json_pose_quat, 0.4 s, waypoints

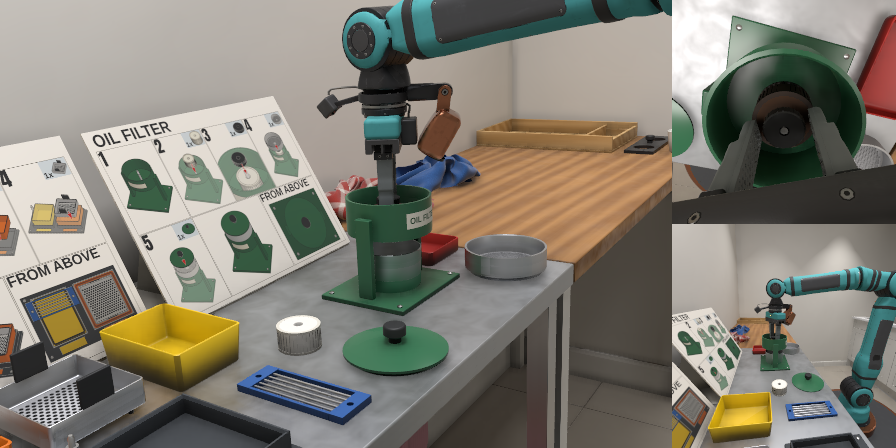R 541 -46 142, 0 0 -100, 46 -89 0, 43. Camera -23 837 401, 58 -77 -27, -81 -58 -6
{"arm": {"position": [0.541, -0.046, 0.142], "rotation": [0.001, 0.972, 0.235, 0.001], "gripper": 0.043}}

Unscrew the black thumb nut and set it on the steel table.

{"arm": {"rotation": [0.001, 0.997, 0.076, 0.000]}}
